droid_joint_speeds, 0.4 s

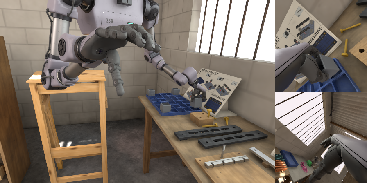R joints -15 10 136 0 -29 0, 485 -289 425, 83 -6 -56, 56 16 81, 96, tips 15 -12 123, 26 105 124, 5 106 125, -16 106 122, -40 102 103. L joints -29 33 101 -11 -69 75, 254 540 93, -20 11 -97, -53 -85 1, 50, tips 16 -13 124, 23 -78 125, 5 -78 125, -12 -43 56, -28 -40 51. Torso joints 643. Base. Camera 709 -500 482, -68 67 -31, 70 72 3

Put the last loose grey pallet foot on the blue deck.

[0.00, 0.01, 0.00, 0.00, 0.00, 0.01, 0.00, 0.000, 0.000, 0.000, 0.000, 0.000, 0.000, 0.000, 0.000, 0.000, 0.000, 0.000, 0.000, 0.000, 0.000, 0.000, 0.09, -0.08, -0.05, -0.06, -0.11, -0.14, 0.64, 0.000, 0.000, 0.000, 0.000, 0.000, 0.000, 0.000, 0.000, 0.000, 0.000, 0.000, 0.000, 0.000, 0.000, 0.000, 0.000, 0.000, 0.000, 0.000]
